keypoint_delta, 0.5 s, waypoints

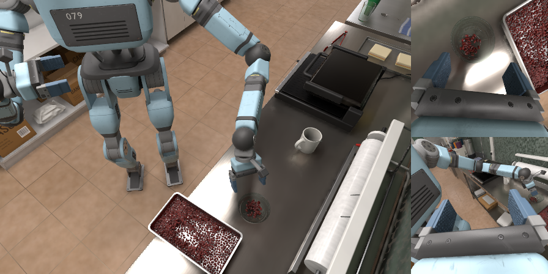R -398 490 585, 90 7 43, 43 5 -90, 94. L 147 866 444, 14 87 -48, -96 1 -28, 94. Camera 1023, 0 80 60, 100 0 0

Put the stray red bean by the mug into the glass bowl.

R500500500 L470465564510489480507490489
